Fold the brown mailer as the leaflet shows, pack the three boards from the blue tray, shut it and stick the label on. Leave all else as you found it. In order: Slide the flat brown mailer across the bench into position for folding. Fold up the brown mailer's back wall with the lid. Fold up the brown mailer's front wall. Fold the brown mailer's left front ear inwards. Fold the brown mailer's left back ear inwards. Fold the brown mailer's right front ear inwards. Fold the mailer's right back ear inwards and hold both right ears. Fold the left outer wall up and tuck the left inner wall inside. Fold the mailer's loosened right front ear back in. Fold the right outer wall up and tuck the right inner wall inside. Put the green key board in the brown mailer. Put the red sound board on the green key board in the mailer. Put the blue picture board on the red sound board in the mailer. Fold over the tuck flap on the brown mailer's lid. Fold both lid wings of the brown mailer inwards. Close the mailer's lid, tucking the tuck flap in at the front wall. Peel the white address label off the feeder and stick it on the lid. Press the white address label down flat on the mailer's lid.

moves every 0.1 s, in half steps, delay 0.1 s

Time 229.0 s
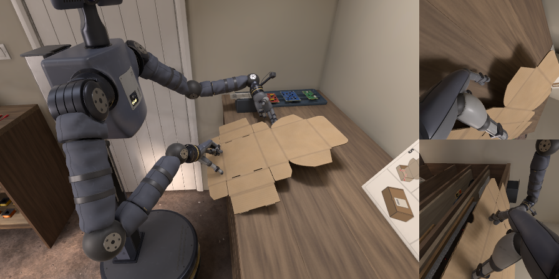C534 R500647427577564505497495600096t513488623i523606624m506606626r490540566l479539560e430625331 L560628489492506400447415499096t515512623i524395625m506393625r490460566l479461560e470609527

Rt505500501
hold
Ri501499500
Ri501498500 L502500492
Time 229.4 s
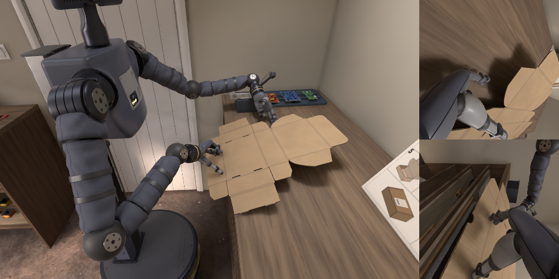C534 R500647427577564505497496600096t515488623i524606624m506606626r490540566l479539560e430625331 L560628489492506400447415499096t515512623i524395625m506393625r490460566l479461560e470609527

Ri500497501 L506502475
Ri500494502 L508504457
R502502499i500492503 L508502450
L508500450
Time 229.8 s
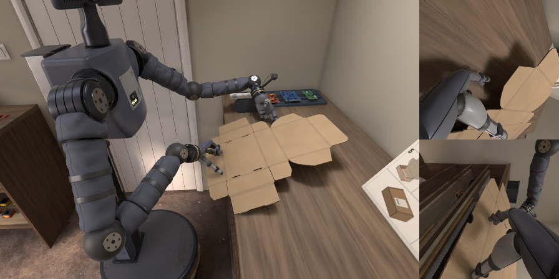C534 R500647427577564505497496600096t516487623i524602625m506606626r490540566l479539560e430625331 L561628481492506400447415499096t515512623i524395625m506393625r490460566l479461560e471610523

L507500451
R503494498 L504498457499498498500
R509474499i500498500 L497492473495496496500
R522458501500500496500t501501500 L494486490494494494500
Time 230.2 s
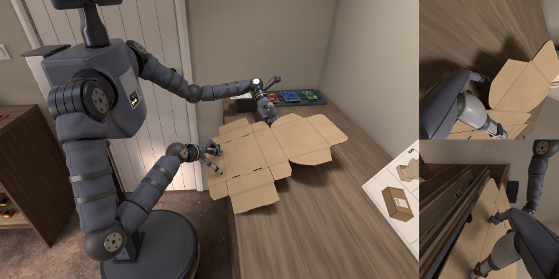C534 R501644427577564505497496600096t518488623i524598626m506606626r490540566l479539560e431625331 L562627472493504400446416500096t515512623i524395625m506393625r490460566l479461560e470613520

R541460509502500485500t499501500i500502499 L492484495493492493500
R559474515502500473500t497500500i500507499 L492486498494494494500
R572490521502500461500i500507499 L494492499
R578504522503500456500i500505499 L498496501497500499500
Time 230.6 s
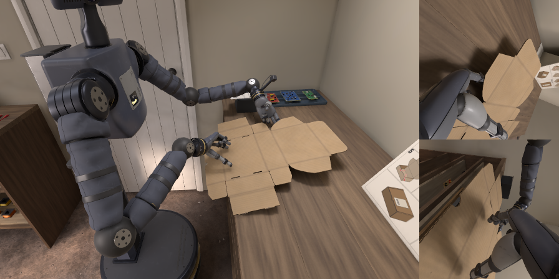C534 R511638430585552505497495600096t516488623i524602625m506606626r490540566l479539560e435625333 L560625472498501400443418501096t515512623i524395625m506393625r490460566l479461560e467615520

R568518518503500460500
R551526513502500470500 L500500500i500498499
R526530507501498483500
R507532503
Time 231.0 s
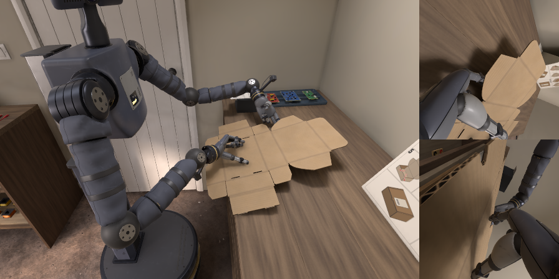C534 R525641433596529506495495600096t514488623i523606624m506606626r490540566l479539560e434630342 L560625472497500400443418502096t515512623i524395625m506393625r490460566l479461560e467616520

R502536499
R502536499i503501500
R500528500t504500501i503501500
Rt506500501i506501500 Li502498499
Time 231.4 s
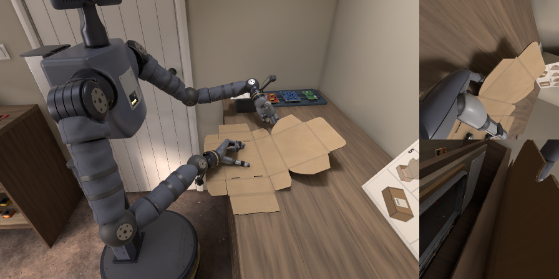C534 R525645434596526507494494600096t510487622i519605624m506606626r490540566l479539560e432632344 L560625472497500400443418502096t515512623i523395624m506393625r490460566l479461560e467616520

Rt508501501i507501500
Rt509501501i508501500
Rt510501501i509501500 L496496498499502491500i502498499e490504506
R501518497t511501501 L478484488496508464500
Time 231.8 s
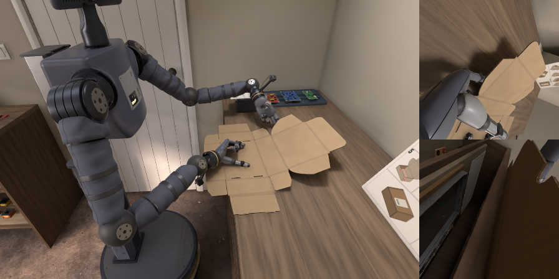C534 R525645434596526507494493600096t510487622i519605624m506606626r490540566l479539560e431632344 L560624471497500400443418502096t515512623i523395624m506393625r490460566l479461560e467616520

Rt511502501i509502500 L462478481495518439500
Rt512502501 L455478481497526431500
Rt512503501 L453480485502530432500i502500500
Rt513504502i509504499 L449482490510536437500
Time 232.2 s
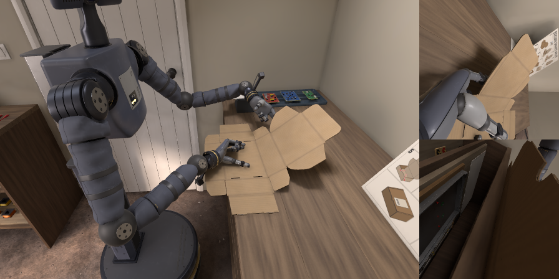C534 R525645434596525507494494600096t512486622i520604625m506606626r490540566l479539560e431632344 L550619470482504402412455514096t515512623i524392623m506393625r490460566l479461560e458622520

Rt513504502i510504499 L446482494513542442500i502501500
L444484497516542447500i501502500
Rt513504502i511503499 L442488501517540456500i501502500
Rt514505502i512503499 L437494502515536464500i501501500
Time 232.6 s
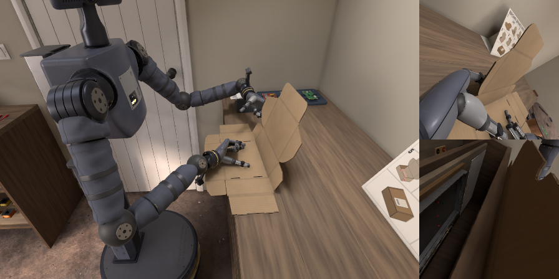C534 R525645434597525507495494600096t513486622i521605625m506606626r490540566l479539560e431632345 L537616470461527412408488537096t515512623i525394624m506393625r490460566l479461560e457621523

L437502502514532470500
Ri512503499 L440508498514528477500i500499499
Ri512503499 L443514496514524481500
Rt513505502 L448524493518522484500i499496498
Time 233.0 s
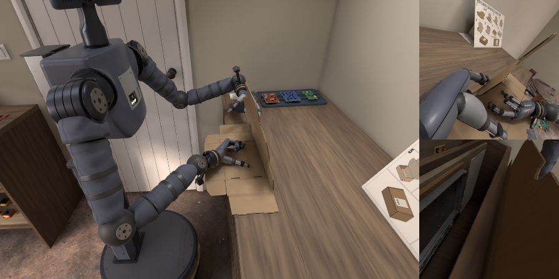C534 R525644433597525507495494600096t514487623i523605624m506606626r490540566l479539560e431632345 L525617470453543423415500552096t515512623i525397625m506393625r490460566l479461560e453622526

L454532491520520487500i500495498
Ri512503498 L469536491520516487500i500494497
Rt513505502 L480536494518514487500i500494497
Ri512504498 L487538494518512487500i500497499
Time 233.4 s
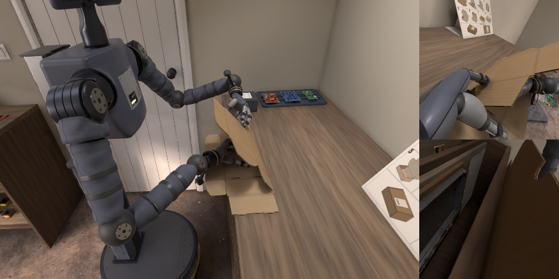C534 R525644433597525506495493600096t515487623i523605625m506606626r490540566l479539560e431632345 L515625469450561438423501564096t515512623i524395625m507393625r490460566l479461560e448622530

L490532495515510490500i500499500
L496518498
L502510499503502501500m499503501
L502508499m498504502
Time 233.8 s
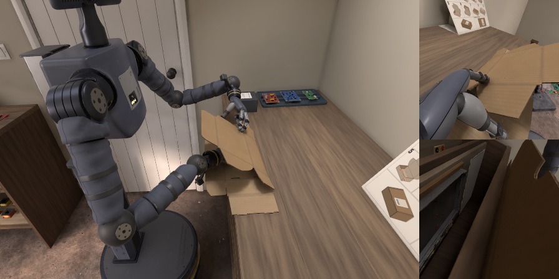C534 R525644433597525507495493600096t515488623i524606624m506606626r490540566l479539560e431632345 L513629469451567444426501567096t515512623i524394624m508391624r490460566l479461560e447622530

Lm497505502
Lm497506502
hold
Rt512505501 Lm497507502
hold
Lm497508502
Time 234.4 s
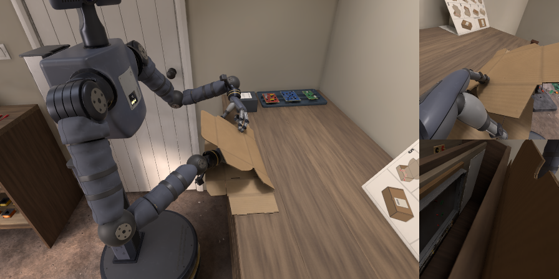C534 R525644433597525507495493600096t515488623i524606624m506606626r490540566l479539560e431632345 L513629469451567444426502567096t515512623i524394624m508391625r490460566l479461560e447622530

Rt514505501 Lm496508502
Rt513505502 Lm496508502
Rl500499499 Lm496509502
Rt514505502
L506500501498498508500m497509502
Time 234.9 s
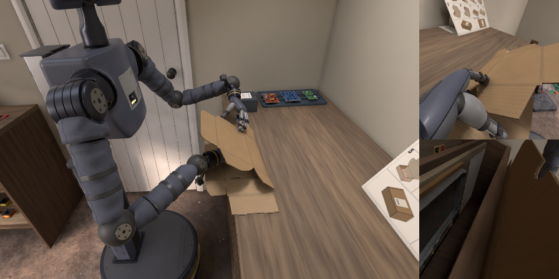C534 R525644433597525507495493600096t515488623i524606624m506606626r490540566l479539560e431632345 L513629469452567444426502567096t515512623i524394624m507392625r490460566l479461560e447623530

L517478508487492517500m497510502
L532458513477484524500
Rt513505501 L546454513474480523500
Rl500500501 L554464511477482519500m500502500
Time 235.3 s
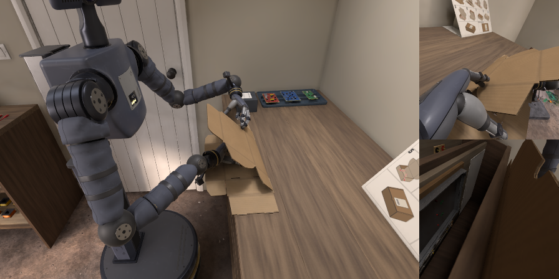C534 R525644433597525506495493600096t516488623i524606624m506606626r490540566l479539559e431632345 L516623469449557435422501562096t515512623i524394624m504399627r490460566l479461560e449622529

L559476508484484515500m500499499
L557488504487486513500m501498499
Rt515505501 L549496502490486514500m501496499
Rt513505502 L540500500491484515500m502496499
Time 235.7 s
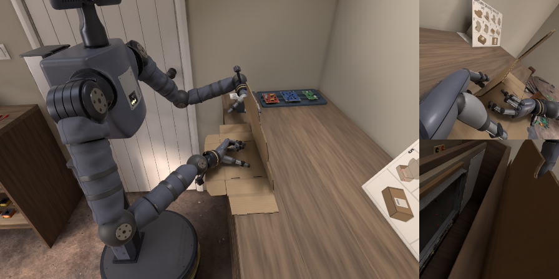C534 R525644433597525507495493600096t515488623i524606624m506606626r490540566l479539560e431632345 L528617470452541422415499552096t515512623i524394624m504399626r490460566l479461560e455621526

L533502500493484516500m502496499
Rt514505502 L531502500493484516500
Rt513505502 L529504498493484516500
L527504497494486513500
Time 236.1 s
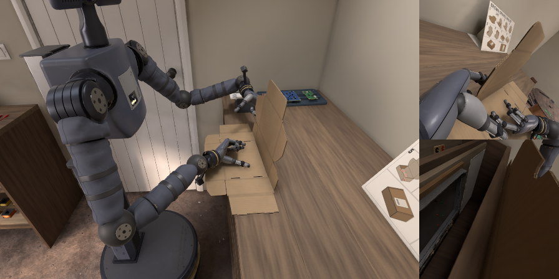C534 R525644433597525507495493600096t515488623i524606624m506606626r490540566l479539560e431632345 L535616470457531415410491542096t515512623i524394624m506395625r490460566l479461560e458621524

L517504501496492509500
Ri511502499
hold
L503502501
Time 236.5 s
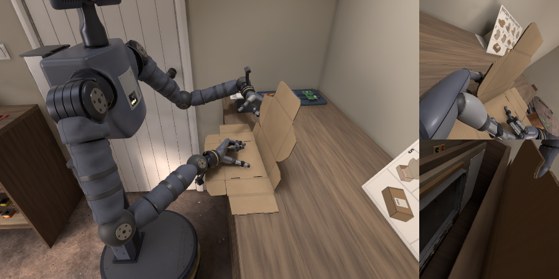C534 R525644433597525507495493600096t515488623i524606624m506606626r490540566l479539560e431632345 L538616469461526412408486537096t515512623i524394624m506394625r490460566l479461560e458621523

R498522501 L504500510508498497500
R496506500 L504498540530494491500
R492492498496500509500 L503496569548492486500
R483484496496498524500t510504501 L500492578556492484500
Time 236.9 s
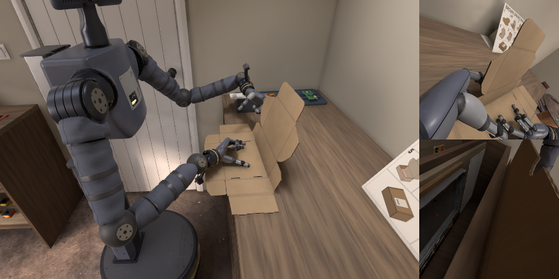C534 R525643433596526506495494600096t520489624i528607624m506606626r490540566l479539560e432632344 L539616475465540415406485531096t515512623i524394624m506394625r490460566l479461560e457619526

R480482491497498540500t505503501i507500499 L489492573558494480500
R489486483496498554500t502500500i503500500e579450460 L472500558558500475500
R499490479496500564500t495498500i497499501e591442468 L455508540556510472500
R504490481496500569500t491496499i492499501e594436476 L439514527552518467500
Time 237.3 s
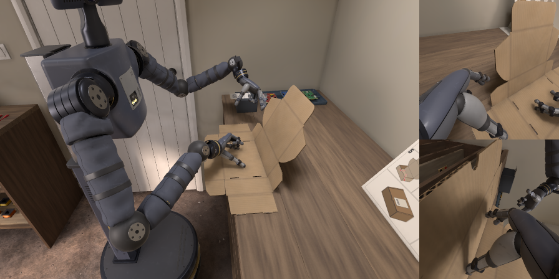C534 R522641430579561505497495600096t525491624i534608623m506606626r490540566l479539560e448621335 L534617492479581445403491525096t515512623i524394624m506394625r490460566l479461560e451610543

R507490481496498569500t490496499i492498501e587438488 L426520518550524466500
R507492481496498569500i493499501e575446500 L420522512547526466500
R506492480496500569500e567454512 L418524509547526466500
R507492481496500569500e559464522 L418526509548526467500
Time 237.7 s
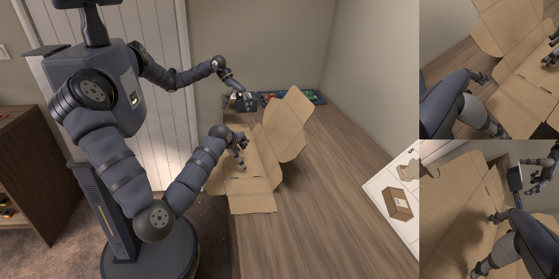C534 R522640426545589504498497600096t516488623i525604625m506606626r490540566l479539560e461612334 L520622496494597477408503539096t515512623i524394624m506394625r490460566l479461560e439608551

R509498485497500566500 L427522508541524472500
R511510488499500550500i499501500 L460512504523514483500
R509520492500500533500 L489504502
R507526496499500517500
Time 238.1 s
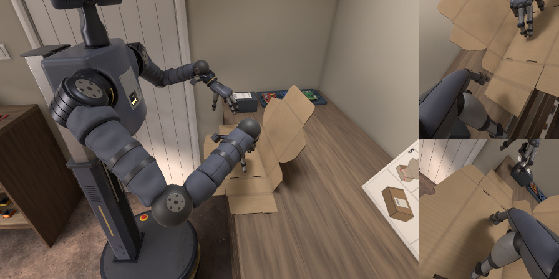C534 R522642423505600502499498600096t515488623i524606624m506606626r490540566l479539560e472606339 L509626498510600501415508552096t515512623i524394624m506394625r490460566l479461560e424603558

R506524498
R504526500
R504532500m499501500
R504532500
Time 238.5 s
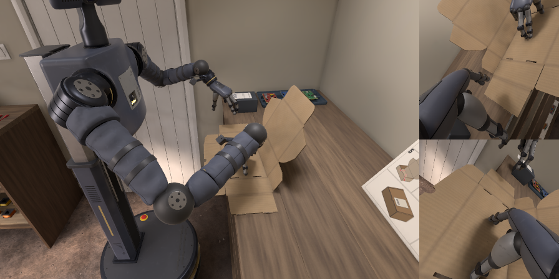C534 R523644423501600504499496600096t516486622i523605625m508605624r490540566l479539560e473607341 L508625498509600500415508552096t515512623i524394624m506394625r490460566l479461560e424603558

Rt499502501m498502501
Rt498503501 L507504500501500502500
Rt498504502m497504502
Rt498505502m496504502
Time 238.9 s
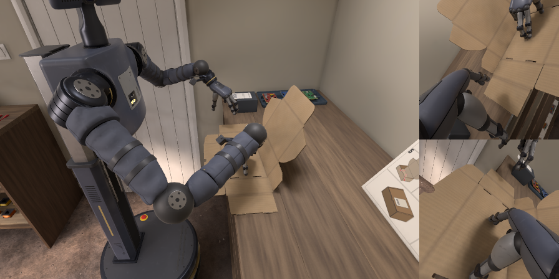C534 R524644423501600504499496600096t516485622i523605625m508604624r490540566l479539560e473607341 L508625498509600501415507552096t515512623i524394624m506394625r490460566l479461560e424603558

hold
Rt497505502m496505502
Rt497506501m496505501 L508502502
Rm495505501 L511504502
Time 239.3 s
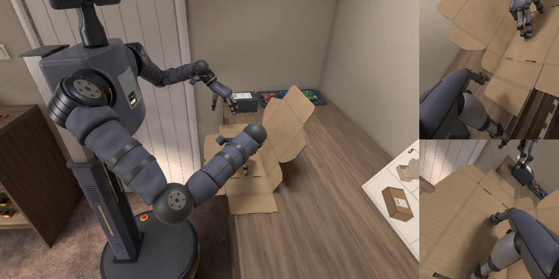C534 R523644423501600504499496600096t516486622i523605625m508605625r490540566l479539560e473607341 L508625498509600501415507552096t515512623i524394624m506394625r490460566l479461560e424603558

Rt497506502
Rm495505501
Rm495505501
Rt497506501
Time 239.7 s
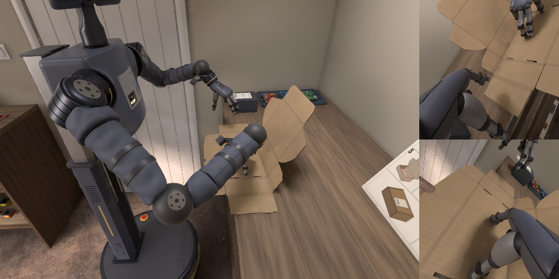C534 R523644423501600504499496600096t516487623i523605625m506606626r490540566l479539560e473607341 L509625498509600501415507552096t515512623i524394624m506394625r490460566l479461560e425603558

R504534500 L507504500
Rt497507501
Rm496504500e497498507 Le495498496
Re494492509 L507506503e490490495
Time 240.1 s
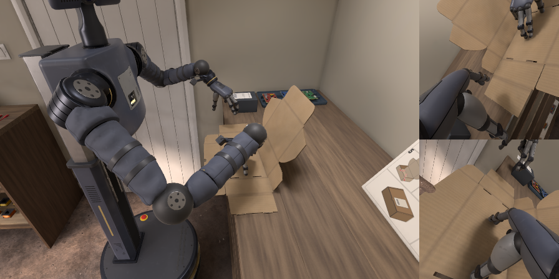C534 R523644423501600504499496600096t515487622i523605625m506607626r490540566l479539560e473607341 L509625498509600501415507552096t515512623i524394624m506394625r490460566l479461560e425603557

Rt497507502m496503500e492490510 Le488484496
R504534502e490488511 Le489480493
Rm497501501e489486512 Le489478493
Re489482512 Le486474492
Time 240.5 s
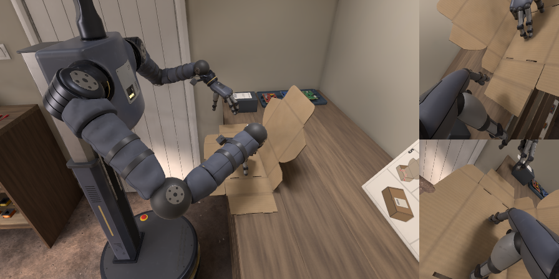C534 R524644423501600504499496600096t516486622i523605625m506608625r490540566l479539560e472603342 L509626498509600501415507552096t515512623i524394624m506394625r490460566l479461560e423600556

Rt496509503m497501501e489480512 Le486474492
Re490478514 Le487474491
Re490478514 Le487474491
Rt496510503m497501501e491478515 Le489472490
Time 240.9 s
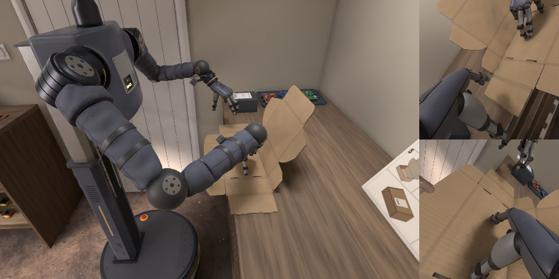C534 R524644423501600504499496600096t516487623i523605625m506608625r490540566l479539560e470596344 L509626498509600501415507552096t515512623i524394624m506394625r490460566l479461560e419593554

Re491480515 L507504500e489474490
Rm497500501e491484515 Le490478492
Re492488514 Le493482493
Re494492513 L506502501e495486496
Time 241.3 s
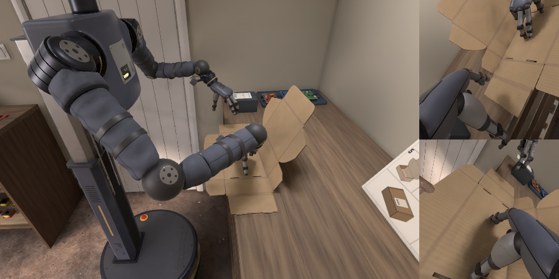C534 R524644423501600504499496600096t516487623i523605625m506608625r490540566l479539560e469591345 L509626498509600501415507552096t515512623i524394624m506394625r490460566l479461560e418589552

R504532500t495510502 Le496490498
Rt495511503m497499502
hold
hold
Rt495512503
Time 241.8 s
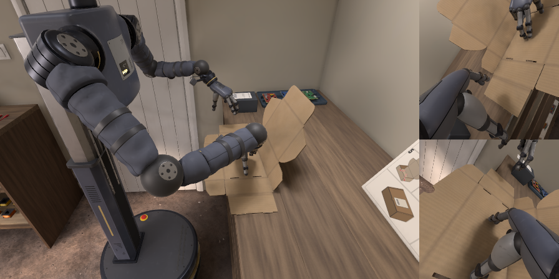C534 R524644423501600504499496600096t516487623i523605625m506608625r490540566l479539560e469589346 L509626498509600501415507552096t515512623i524394624m506394625r490460566l479461560e417587552

Rm497498502
L507504503500502500500
L476510496505518490500
L432520486512542474500
R502532499t494512503 L405530470515554464500
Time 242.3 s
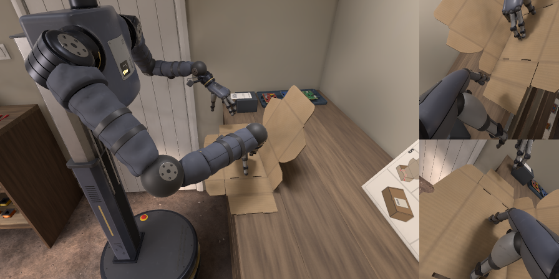C534 R524644423501600504499496600096t516487623i523605625m507607625r490540566l479539560e469589346 L504627497515599503421511560096t515512623i524394624m506394625r490460566l479461560e414585553

Rt494513503 L404536457518556460500
Rm497497501 L420540437518548460500
L437546419518538460500
L449550407519528462500
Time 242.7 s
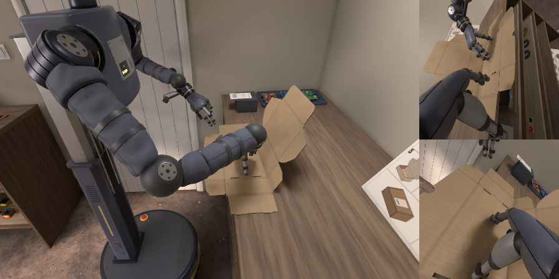C534 R524644423501600504499496600096t515487623i523605625m506607625r490540566l479539560e468589346 L485634486546589504455519587096t515512623i524394624m506394625r490460566l479461560e397576557

L455552403517524463500
L465554406515520467500
Rt495514502m498496502 L474554414513518473500
L487554430509514480500
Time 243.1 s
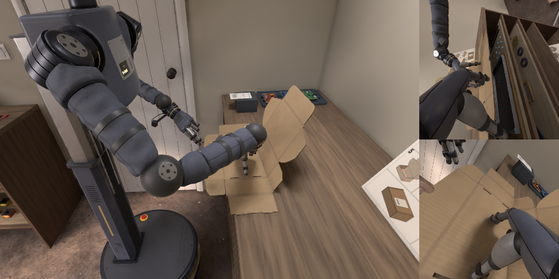C534 R524644423501600503499497600096t515487623i523605625m506608625r490540566l479539560e469589346 L475644465569572505476517595096t515512623i524394624m506394625r490460566l479461560e382589539

L499554446505508490500
Rt495514503m498495503 L510556460
Rt495514503 L516556469
L513540480498500501500
